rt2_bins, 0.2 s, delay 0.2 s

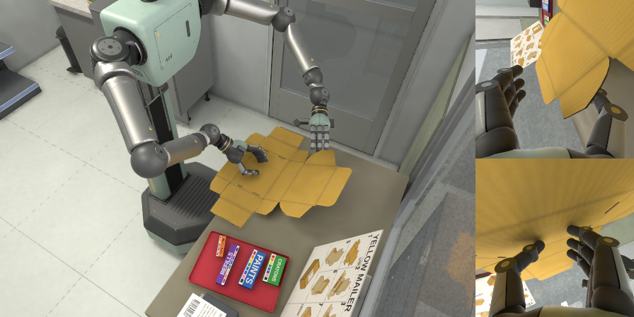R 490 -52 866, 72 27 -63, -10 95 30, 35, tips 0 -26 144, 23 28 146, 0 27 146, -23 27 146. L 683 50 956, 40 -86 -32, -3 34 -94, 102, tips 0 62 145, 23 -58 147, 0 -58 147, -23 -58 147. Base. Camera 888 -810 1934, -35 54 -77, 86 52 -3

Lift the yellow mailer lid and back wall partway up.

0 128 128 128 128 128 128 167 128 127 128 128 128 128 128 128 128 128 128 128 109 128 139 133 103 112 56 128 127 127 128 128 128 128 128 128 128 128 128 128 128 128
